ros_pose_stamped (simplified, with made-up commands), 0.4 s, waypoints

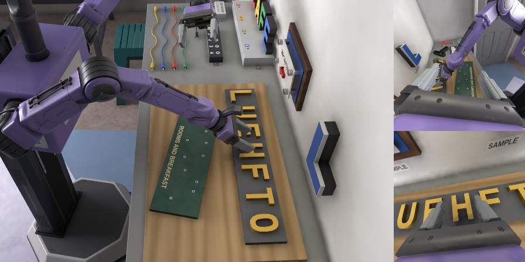R 693 21 96, 75 16 -64, 20 -98 -1, 70. L 496 186 345, 8 -95 -31, -95 2 -31, 94. Camera 658 -855 1063, -10 67 -73, 99 16 1
right_pose: {position: {x: 0.6933, y: 0.0207, z: 0.0955}, orientation: {x: -0.901, y: -0.092, z: -0.422, w: 0.046}}
right_gripper: {position: 0.0700}
left_pose: {position: {x: 0.4961, y: 0.1865, z: 0.3446}, orientation: {x: 0.499, y: -0.638, z: 0.491, w: 0.322}}
left_gripper: {position: 0.0940}

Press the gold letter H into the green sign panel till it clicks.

right_pose: {position: {x: 0.7024, y: 0.0236, z: 0.0830}, orientation: {x: -0.901, y: -0.092, z: -0.421, w: 0.044}}
left_pose: {position: {x: 0.4956, y: 0.1866, z: 0.3447}, orientation: {x: 0.499, y: -0.638, z: 0.491, w: 0.322}}
